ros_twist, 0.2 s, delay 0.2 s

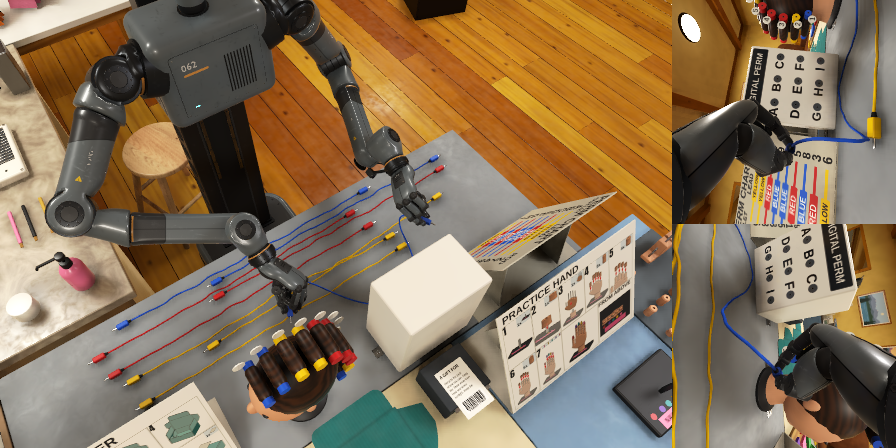R 589 -124 123, 44 -37 -82, 72 70 7, 0, tips 14 35 122, 24 56 124, 6 45 63, -14 42 57. L 571 288 131, 73 33 -59, -62 68 -38, 0, tips 14 -35 123, 24 -56 124, 6 -45 64, -14 -42 56. Camera 1031 -274 1196, -45 29 -84, 56 83 -1

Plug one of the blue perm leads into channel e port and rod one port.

right_twist: {linear: {x: 0.074, y: 0.024, z: -0.011}, angular: {x: -0.05, y: -0.47, z: 0.72}}
right_gripper: {position: 0.000}
right_thumb: {thumb_x: 0.000, thumb_y: 0.000, thumb_z: 0.000}
right_index: {index_x: 0.000, index_y: 0.000, index_z: 0.000}
right_middle: {middle_x: 0.000, middle_y: 0.000, middle_z: 0.000}
right_ring: {ring_x: 0.000, ring_y: 0.000, ring_z: 0.000}
left_twist: {linear: {x: 0.050, y: -0.259, z: 0.006}, angular: {x: 0.28, y: 0.31, z: -0.43}}
left_gripper: {position: 0.000}
left_thumb: {thumb_x: 0.000, thumb_y: 0.000, thumb_z: 0.000}
left_index: {index_x: 0.000, index_y: 0.000, index_z: 0.000}
left_middle: {middle_x: 0.000, middle_y: 0.000, middle_z: 0.000}
left_ring: {ring_x: 0.000, ring_y: 0.000, ring_z: 0.000}
